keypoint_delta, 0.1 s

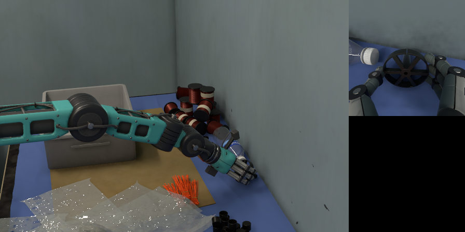R 176 841 1489, 70 63 33, 44 -1 -90, 65, tips 0 -41 122, 19 34 123, 0 38 123, -19 33 123. Camera 877, -1 40 91, 100 3 0

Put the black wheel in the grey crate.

R500495500507500486493500513t500515499i500492499m500488499r500493499
